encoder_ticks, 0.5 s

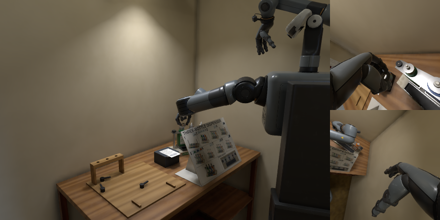R joints 143 30 -81 62 -69 104 -149, 387 118 690, -7 -39 -92, 89 39 -23, 96, tips 17 -13 122, 29 106 123, 6 107 125, -18 107 121. L joints 8 70 -14 100 38 -109 121, 455 576 227, -1 2 -100, 32 -95 -2, 28, tips 17 -26 123, 26 -71 124, 6 -70 124, -14 -43 56. Torso joints 791. Base. Camera -967 268 653, 93 29 -23, 29 -96 -1
3675,2393,1131,2757,1263,3236,355,96,17,-13,122,29,106,123,6,107,125,-18,107,121,2134,2847,1883,3191,2477,809,3423,28,17,-26,123,26,-71,124,6,-70,124,-14,-43,56,791,0,0,2048

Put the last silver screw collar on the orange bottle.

3675,2393,1131,2758,1264,3237,355,96,17,-13,122,29,106,124,6,107,125,-18,107,121,2436,2713,1697,3001,2437,751,3421,13,18,-37,120,26,-65,123,6,-65,122,-13,-43,56,791,0,0,2048
